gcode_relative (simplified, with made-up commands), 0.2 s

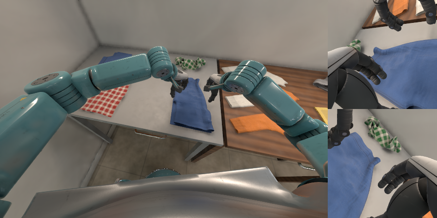R 472 -254 909, 2 -1 -100, 98 -21 2, 57, tips 15 11 124, 21 83 125, 4 83 125. L 503 -109 909, 0 1 -100, -67 75 1, 57, tips 15 -11 124, 21 -83 125, 4 -83 125. Base. Head -6 57. Camera 155 -7 1304, 54 -5 -84, -10 -100 0

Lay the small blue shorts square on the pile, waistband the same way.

T1 G91 G1 X-5.3 Y2.8 Z-2.1 A0.1 B0.9 C-1.9 S56.5
T2 G91 G1 X6.1 Y0.1 Z-1.6 A-0.3 B0.3 C1.6 S56.9
